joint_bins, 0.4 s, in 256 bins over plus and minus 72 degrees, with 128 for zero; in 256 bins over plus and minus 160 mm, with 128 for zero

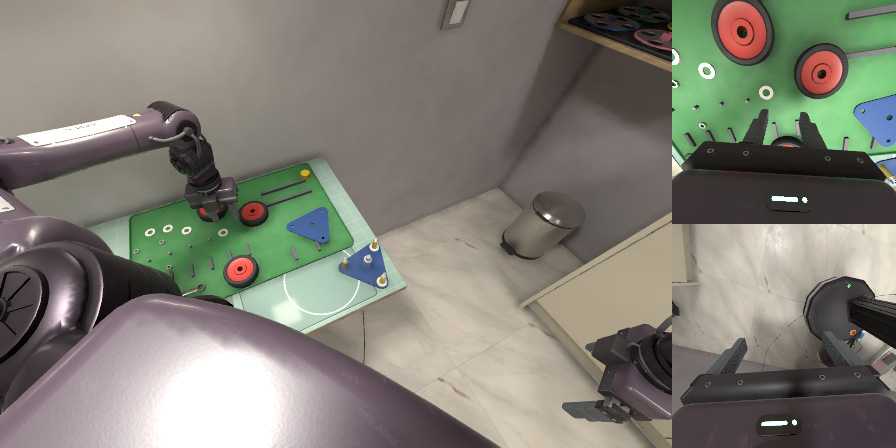R joints 128 67 -137 128 -73 5 69, 364 -290 972, 0 0 -100, -97 25 0, 110. L joints 104 93 -121 97 -73 -3 -44, 349 521 891, 0 0 -100, 67 -74 1, 44. Torso joints 769. Base. Head 30 54. Camera 117 38 1470, 51 29 -81, 50 -87 0

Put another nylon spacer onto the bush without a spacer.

128 128 128 128 128 128 128 255 122 128 125 118 137 132 114 102 128 128 128 128 128 128
